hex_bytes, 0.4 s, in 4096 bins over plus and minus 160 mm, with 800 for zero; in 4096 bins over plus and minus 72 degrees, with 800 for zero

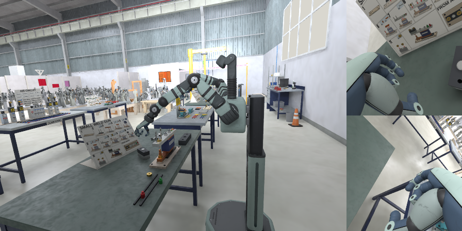R 100 204 1813, 0 100 0, -87 0 49, 26, tips 13 13 91, 13 66 91, 5 37 62, -8 34 55. L -219 346 1117, 1 100 -1, 100 -1 4, 20, tips 14 -16 91, 14 -62 91, 6 -36 62, -8 -34 56. Base. Camera 518, -1 19 98, 100 6 0

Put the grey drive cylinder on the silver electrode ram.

7F77FF802800800800ADB800800800800800800800800800800800800AC9743AA280B812566BE6800800800800800800800800800800800800800800800
